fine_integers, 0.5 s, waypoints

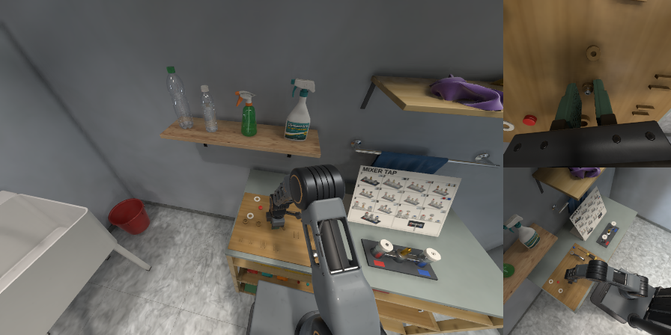R 461 162 35, -1 0 -100, -95 -31 1, 20. Base. Camera 21 184 808, 72 16 -68, 21 -98 0
46142,16177,3487,25352,-18485,-97,2022,0,0,0

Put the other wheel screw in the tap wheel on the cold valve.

46099,16198,3152,25401,-18525,-5,22,1,-1,0
